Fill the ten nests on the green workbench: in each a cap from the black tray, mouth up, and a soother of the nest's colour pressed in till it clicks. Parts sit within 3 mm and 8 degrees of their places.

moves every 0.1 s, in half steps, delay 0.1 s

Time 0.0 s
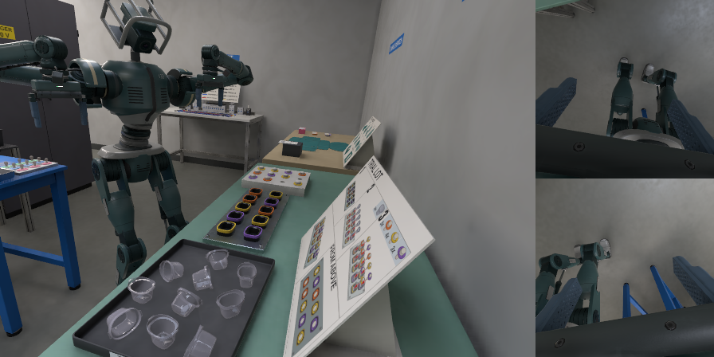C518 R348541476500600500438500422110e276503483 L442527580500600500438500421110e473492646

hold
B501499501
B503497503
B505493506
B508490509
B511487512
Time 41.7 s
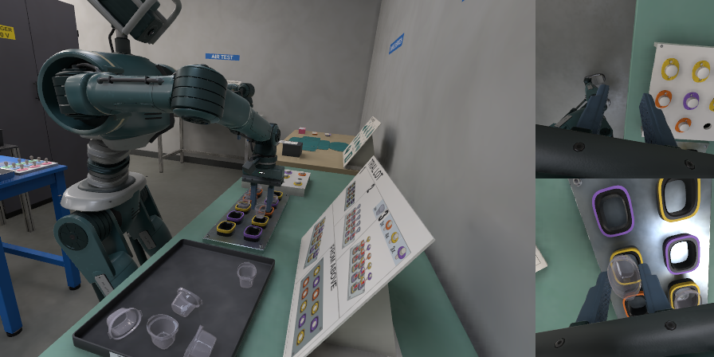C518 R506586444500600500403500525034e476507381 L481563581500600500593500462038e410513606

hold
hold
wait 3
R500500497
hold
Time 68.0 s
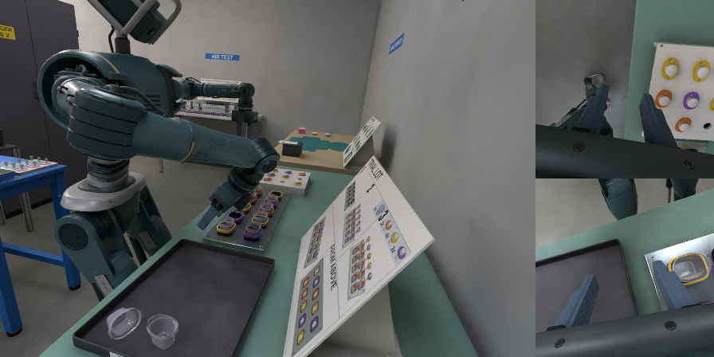C518 R474581411446582520533498594066e449517349 L481563581500600500593500462038e410513606

R460500381500514494500
R459500383500514494500
R459500383500516494500
R459500383500516494500
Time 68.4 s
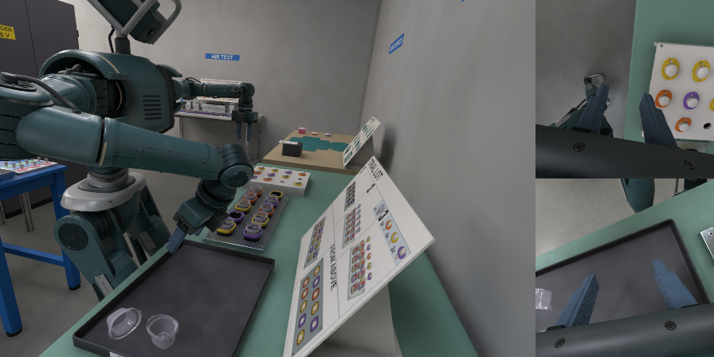C518 R464580383454585527544495590066e425515338 L481563581500600500593500462038e410513606

R459502383500514494500
R462508388501514496500
R465516397501512496500
R472524424500508497500
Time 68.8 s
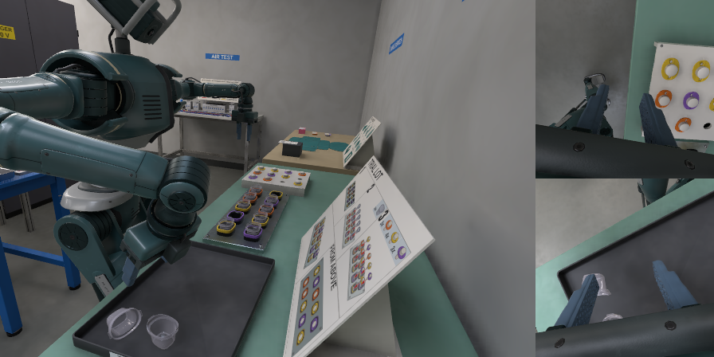C518 R455581359461586533554492584066e406514336 L481563581500600500593500462038e410513606

R482528453499504499500
R493520479
R499508493
hold
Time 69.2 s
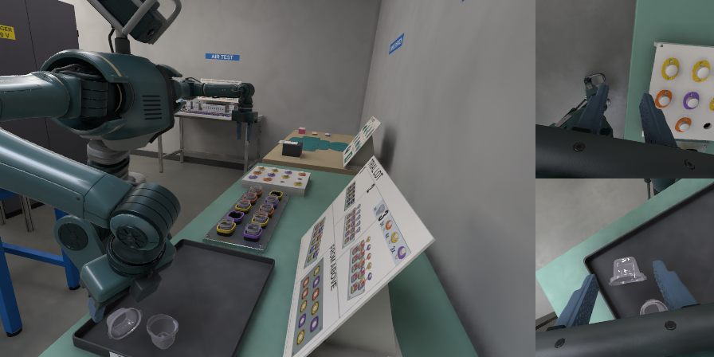C518 R451586347464587535557491581066e402514336 L481563581500600500593500462038e410513606

hold
hold
R501500501
hold
R501502501
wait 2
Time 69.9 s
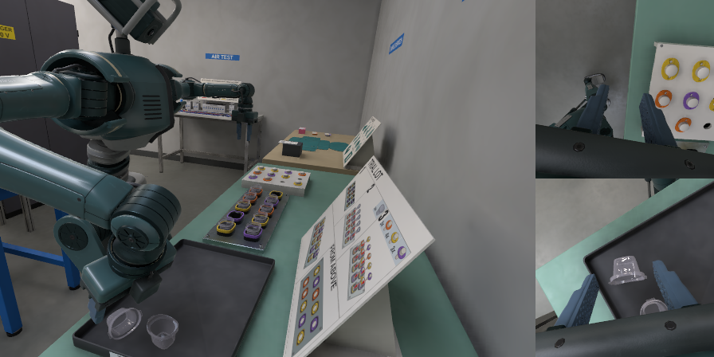C518 R451586347464587534557491582066e402514336 L481563581500600500593500462038e410513606

hold
R503516500500502500500
R506532500
R506538500503502500500
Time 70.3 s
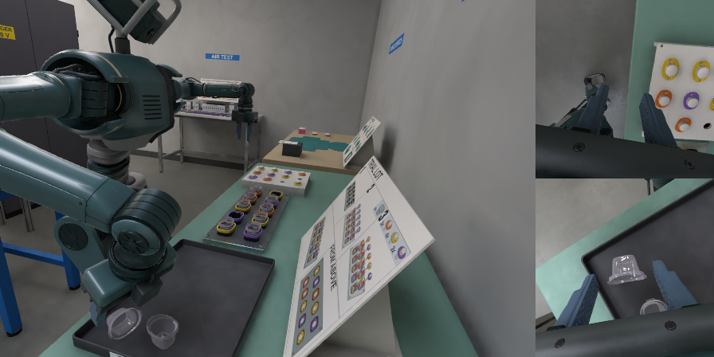C518 R452589347464587534558492581066e402514336 L481563581500600500593500462038e410513606

R503534500
R500524500
R501512501
R503504506
